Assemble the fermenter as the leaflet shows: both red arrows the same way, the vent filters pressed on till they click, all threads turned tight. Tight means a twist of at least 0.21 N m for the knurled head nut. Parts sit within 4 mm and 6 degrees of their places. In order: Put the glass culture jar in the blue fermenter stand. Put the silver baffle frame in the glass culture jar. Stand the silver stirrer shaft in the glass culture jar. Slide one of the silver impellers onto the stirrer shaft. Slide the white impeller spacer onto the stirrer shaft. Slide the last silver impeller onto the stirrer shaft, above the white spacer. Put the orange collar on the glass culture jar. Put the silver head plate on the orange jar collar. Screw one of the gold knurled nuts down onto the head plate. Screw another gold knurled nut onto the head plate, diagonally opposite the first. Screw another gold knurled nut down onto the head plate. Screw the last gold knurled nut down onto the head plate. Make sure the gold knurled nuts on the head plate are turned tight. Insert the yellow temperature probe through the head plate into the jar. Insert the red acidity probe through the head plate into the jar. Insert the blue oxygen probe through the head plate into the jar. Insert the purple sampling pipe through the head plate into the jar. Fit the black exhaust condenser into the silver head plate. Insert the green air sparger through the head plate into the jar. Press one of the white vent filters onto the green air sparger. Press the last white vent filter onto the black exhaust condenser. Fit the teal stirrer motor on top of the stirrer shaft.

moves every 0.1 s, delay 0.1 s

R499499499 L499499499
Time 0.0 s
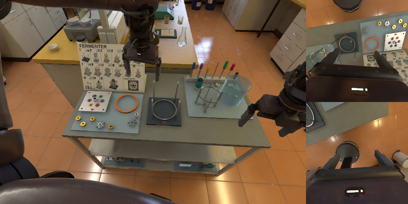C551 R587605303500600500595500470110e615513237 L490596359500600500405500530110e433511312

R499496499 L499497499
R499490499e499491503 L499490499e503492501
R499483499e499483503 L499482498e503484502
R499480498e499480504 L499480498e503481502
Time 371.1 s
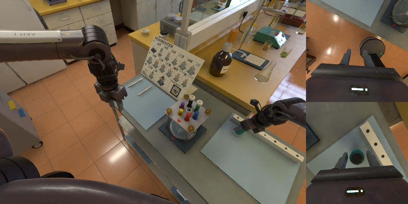C551 R619673340494597525597500524059e615564259 L462623340500600500588500452037e399533305

R500499498500500500460
R500499499500500500460
R500499499500500500460
R499499499500500500460
R499499498500500500460
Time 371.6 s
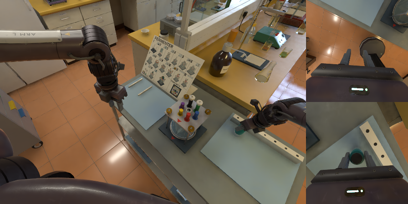C551 R619673340494597525597500524041e615564259 L462623340500600500588500452037e399533306

R499499498500500500490
R499499498500500500490
R500499498500500500490
hold
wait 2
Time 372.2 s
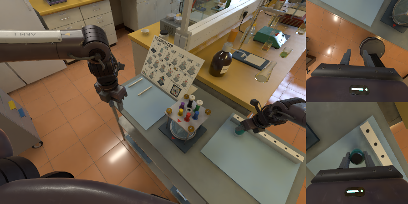C551 R619673340494597525597500524041e615564259 L462623340500600500588500452037e399533305

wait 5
R500489498
R500477498
R498461500501499500500
R493451500500496500500e506474495 Le503500503
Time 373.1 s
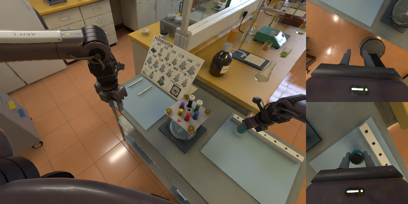C551 R619666340494597525597500524041e616561257 L461623340500600500588500452037e399533305

R480447501500486500500e503471499
R466449502500475500500e498472503
R457452503500468500500e493474509
R453453504500465500500e488475515
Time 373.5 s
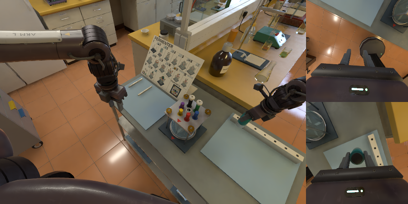C551 R609644341488597523587499549041e619549255 L461623340500600500588500452037e399534306

R452454504500464500500e485474517
R453455503500464500500e481474519
R454455502500465500500e477474521
R454455502500465500500e472473523
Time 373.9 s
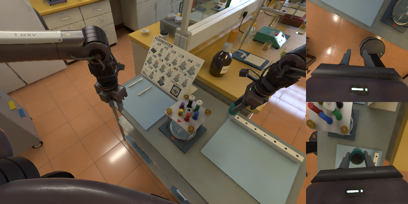C551 R589625343478597513549499587041e614538260 L461623340500600500588500452037e399534305

R454455502500464500500e467472524
R454455502500464500500e461472524
R455456502500465500500e455471523
R456456501500466500500e449472521
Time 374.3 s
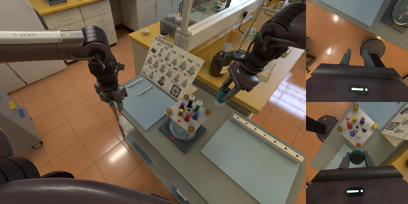C551 R568606344475597499497500600041e601525268 L462623340500600500588500452037e399534305

R457456501500466500500e441473519
R458461501500465500500e435477516
R462483501500468500500e443490515
R468510500500473500500
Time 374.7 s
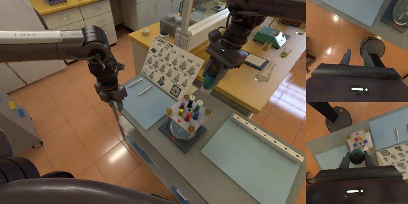C551 R552590345478597488452500588041e577512275 L462623340500600500588500452037e399534305

R483535500500485501500
R497548499500495501500
R503545498
R502535497
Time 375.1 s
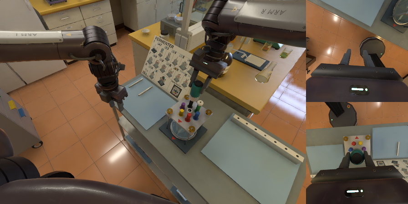C551 R543605346482597481430501572041e570518281 L462624340500600500588500452037e400534305

R501527497
R499522497
R499519498
R501517498
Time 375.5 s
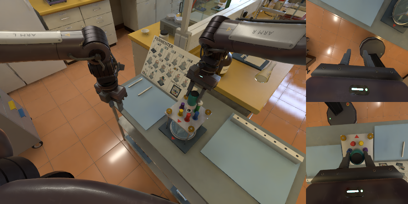C551 R543618346482597482431500572041e572526284 L462624340500600500588500452037e400534305

R502509498
R502502498
hold
hold
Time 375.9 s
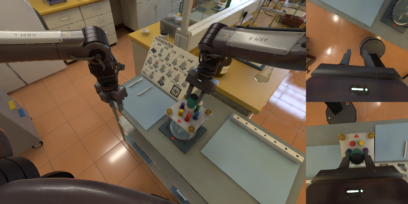C551 R543622346481597482431500572041e573528285 L462624340500600500588500452037e400534305

hold
hold
R501500498
R501502498
